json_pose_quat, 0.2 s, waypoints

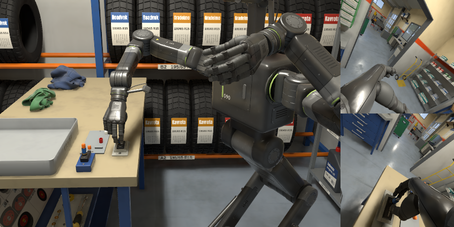R 454 -194 55, 0 -1 -100, 60 80 0, 21, tips 15 29 124, 24 65 126, 6 65 126, -10 40 66, -21 40 59. L 422 264 436, 77 -56 -29, -58 -81 4, 96, tips 15 12 123, 21 -106 124, 4 -106 125, -13 -107 122, -28 -104 102. Base. Camera 858 811 580, -49 -79 -37, -85 52 1
{"right": {"position": [0.454, -0.194, 0.055], "rotation": [0.002, 0.315, 0.949, -0.003], "gripper": 0.021, "thumb": [0.015, 0.029, 0.124], "index": [0.024, 0.065, 0.126], "middle": [0.006, 0.065, 0.126], "ring": [-0.010, 0.040, 0.066], "little": [-0.021, 0.040, 0.059]}, "left": {"position": [0.422, 0.264, 0.436], "rotation": [0.197, 0.768, -0.232, 0.563], "gripper": 0.096, "thumb": [0.015, 0.012, 0.123], "index": [0.021, -0.106, 0.124], "middle": [0.004, -0.106, 0.125], "ring": [-0.013, -0.107, 0.122], "little": [-0.028, -0.104, 0.102]}, "base": [0.000, 0.000, 0.000]}

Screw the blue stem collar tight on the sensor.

{"right": {"position": [0.454, -0.195, 0.055], "rotation": [0.002, 0.175, 0.984, -0.002], "index": [0.024, 0.065, 0.125], "little": [-0.021, 0.039, 0.060]}, "left": {"position": [0.422, 0.263, 0.436]}}
